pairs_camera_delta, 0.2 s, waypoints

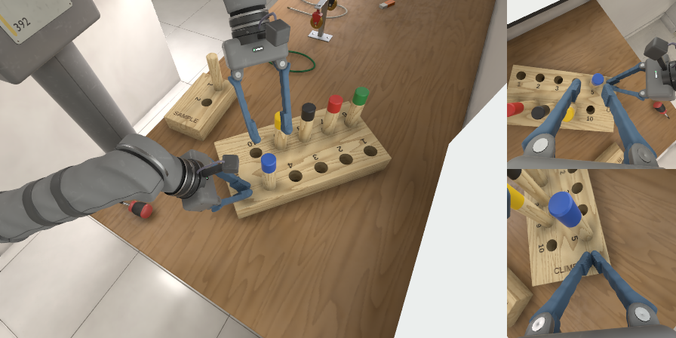R -22 47 572, 56 19 81, 26 88 -39, 0. L 31 -74 490, 21 88 44, -96 28 -10, 44. Camera 1427, -7 -52 -85

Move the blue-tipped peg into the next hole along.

R: position x=+1 y=+6 z=+10 rotation rx=+0.2 ry=-0.4 rz=+0.3 grip=+1 | L: position x=-6 y=+40 z=+9 rotation rx=+0.3 ry=+0.9 rz=+1.2
